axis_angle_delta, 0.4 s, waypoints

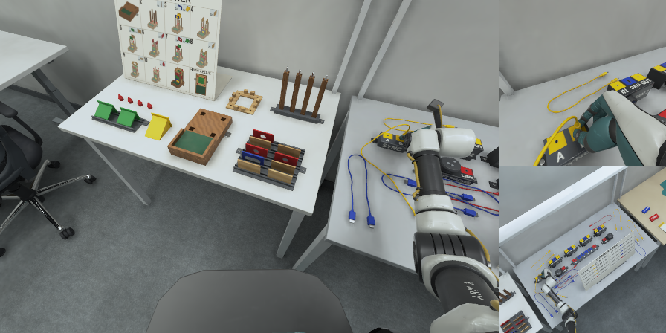R 616 -555 829, 54 27 -80, 42 -91 -2, 0, tips 16 36 124, 16 56 126, 7 45 63, -10 43 56, -22 42 51. Base. Head -1 51. Camera 96 -4 1395, 57 0 -82, -1 -100 0

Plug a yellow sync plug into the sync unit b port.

position: 0.0 -0.1 -0.8; rotation: 0.01 0.04 1.00 11.7; thumb: -0.1 1.8 -0.7; index: 0.3 -1.7 -0.7; middle: 0.0 -0.1 0.1; ring: -0.1 0.0 0.0; little: 0.1 0.0 0.1
base: 0.0 0.0 0.0
